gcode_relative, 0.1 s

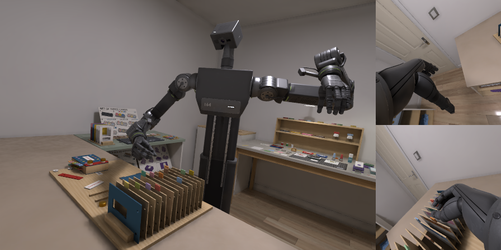R 459 -184 194, 17 91 -37, 98 -18 0, 8, tips 12 29 105, 20 50 106, 5 50 105, -9 34 56, -18 33 50. L 395 361 419, 0 0 -100, -100 0 0, 81, tips 13 10 103, 18 -89 104, 3 -90 105, -11 -90 102, -24 -88 86. Base. Camera 1102 124 400, -95 -27 -12, -29 95 10

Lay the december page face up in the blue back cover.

T1 G91 G1 X-3.5 Y-15.2 Z1.0 A1.8 B-0.7 C-2.9 S8.2
